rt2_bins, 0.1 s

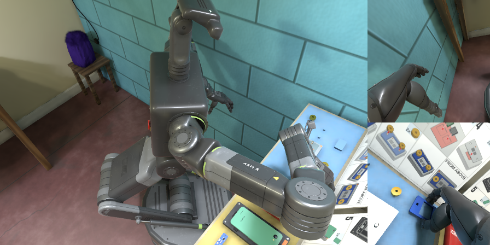R 455 -257 822, 1 -2 -100, 72 -69 2, 48, tips 15 15 124, 24 77 125, 6 77 126, -10 40 58, -21 40 53. L 238 324 611, 0 0 -100, -100 0 0, 96, tips 15 12 123, 21 -106 124, 4 -106 125, -13 -107 122, -28 -104 102. Base. Camera 51 -672 1688, -1 66 -75, 99 -8 -9

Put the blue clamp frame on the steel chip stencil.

0 128 128 132 128 128 128 168 128 128 128 128 128 128 128 128 128 128 128 128 128 128 128 128 128 128 128 128 128 0 128 128 128 128 128 128 128 128 128 128 128 128 128 128 128 128 128 128
